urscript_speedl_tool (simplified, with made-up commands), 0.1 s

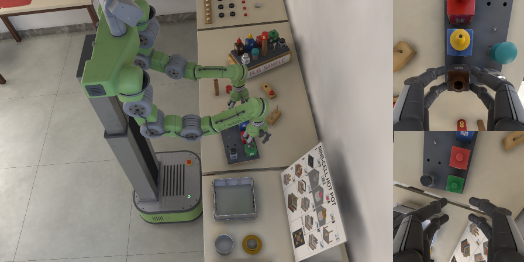R 117 1442 930, 0 100 0, 92 0 38, 40, tips 19 -28 146, 18 28 147, -18 28 146, -18 -28 146. L 58 1524 1178, 2 99 -13, -99 0 -16, 43, tips 19 29 146, 18 -30 147, -18 -29 147, -18 30 146. Base. Camera 1612, -9 82 57, 99 11 0

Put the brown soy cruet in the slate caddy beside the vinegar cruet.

right: speedl(in_tool([0.000, 0.000, 0.000, 0.00, 0.00, 0.00]), a=5)
right: rq_move(174)
right: set_thumb([0.000, 0.000, 0.000])
right: set_index([0.000, 0.000, 0.000])
right: set_middle([0.000, 0.000, 0.000])
right: set_ring([0.000, 0.000, 0.000])
left: speedl(in_tool([-0.012, -0.032, -0.084, 0.02, -0.04, -0.05]), a=5)
left: rq_move(155)
left: set_thumb([0.000, 0.019, 0.000])
left: set_index([0.000, -0.020, 0.001])
left: set_middle([0.000, -0.019, -0.001])
left: set_ring([0.000, 0.020, -0.001])
set_base([0.000, 0.000, 0.00])
